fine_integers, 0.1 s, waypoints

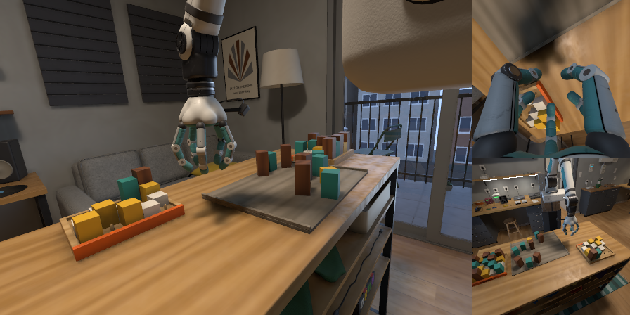R 578 59 138, 5 2 -100, -34 94 0, 62, tips 0 -39 146, 37 -12 146, 23 32 147, -23 31 146, -37 -12 147. Base. Camera 122 285 257, 81 -55 -22, -58 -81 -8
57848,5862,13848,-5406,30432,215,6211,0,-3903,14643,3734,-1195,14629,2315,3152,14673,-2322,3136,14606,-3741,-1249,14667,0,0,0

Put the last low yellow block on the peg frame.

56383,-297,13904,-4733,30475,121,6216,0,-3848,14640,3775,-1206,14631,2332,3198,14669,-2355,3161,14603,-3713,-1242,14663,5,0,-2
